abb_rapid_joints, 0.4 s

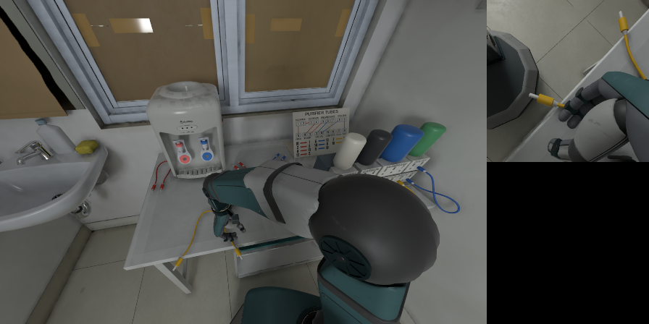R joints -54 13 118 57 -62, 281 262 812, 19 -63 -75, -40 65 -65, 25, tips 15 28 124, 21 67 125, 4 69 125. Torso joints 437. Base. Camera 22 190 1397, 73 15 -66, 20 -98 0
MoveAbsJ [-53.6,12.6,118.1,57.3,-61.9], vmax, fine, tool0;
g_MoveTo 25.3;
Set_thumb [15.0,27.6,123.6];
Set_index [21.1,67.1,124.5];
Set_middle [4.0,68.6,124.8];
Set_torso [437.5];
Set_base [0.0,0.0,0.0];

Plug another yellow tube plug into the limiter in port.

MoveAbsJ [-53.3,14.0,116.8,58.2,-60.1], vmax, fine, tool0;
g_MoveTo 29.2;
Set_thumb [14.7,24.7,124.1];
Set_index [21.1,68.8,124.8];
Set_middle [4.0,69.6,125.0];
